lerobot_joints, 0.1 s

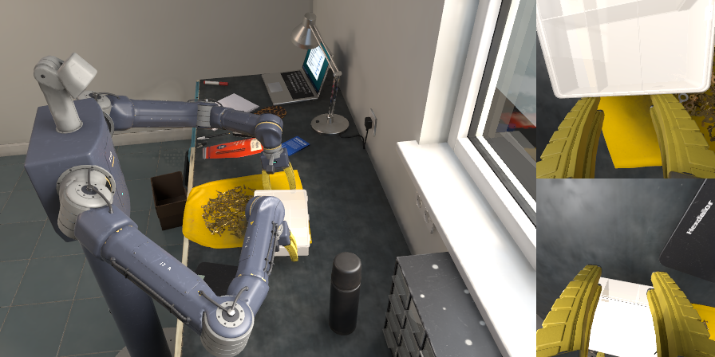R joints 64 53 -75 122 -141 96 -36, 515 -233 935, 19 16 -97, -95 29 -13, 67. L joints 62 26 -65 98 -146 109 -79, 604 59 935, 7 -24 -97, -95 28 -13, 67. Camera 286 -1154 2006, 17 76 -63, 96 -26 -6
{"right_j1.pos": 64.5, "right_j2.pos": 53.3, "right_j3.pos": -75.1, "right_j4.pos": 122.3, "right_j5.pos": -141.0, "right_j6.pos": 96.0, "right_j7.pos": -35.8, "right_grip.pos": 61, "left_j1.pos": 62.2, "left_j2.pos": 25.7, "left_j3.pos": -65.1, "left_j4.pos": 97.7, "left_j5.pos": -146.3, "left_j6.pos": 109.4, "left_j7.pos": -78.7, "left_grip.pos": 61}

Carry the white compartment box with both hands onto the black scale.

{"right_j1.pos": 62.7, "right_j2.pos": 57.5, "right_j3.pos": -74.4, "right_j4.pos": 126.5, "right_j5.pos": -140.5, "right_j6.pos": 94.3, "right_j7.pos": -35.5, "right_grip.pos": 60, "left_j1.pos": 62.6, "left_j2.pos": 24.3, "left_j3.pos": -68.0, "left_j4.pos": 102.3, "left_j5.pos": -146.2, "left_j6.pos": 108.6, "left_j7.pos": -71.9, "left_grip.pos": 59}
